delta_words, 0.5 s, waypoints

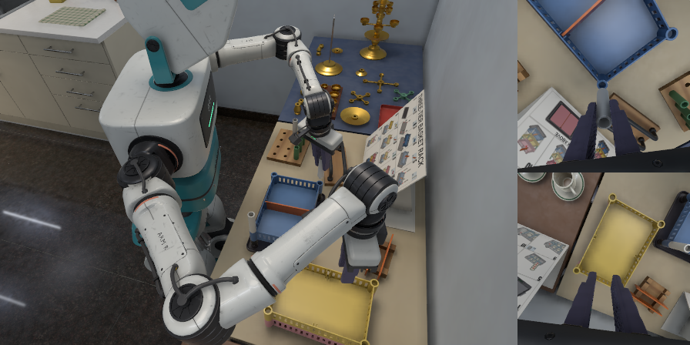R 144 649 329, 0 100 1, 3 -1 100, 24. L 161 785 764, 15 98 14, -68 0 73, 19. Base. Camera 969, -4 73 68, 100 5 0

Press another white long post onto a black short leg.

R down 1 L right 1 down 23 away 1 close 19 B500500500
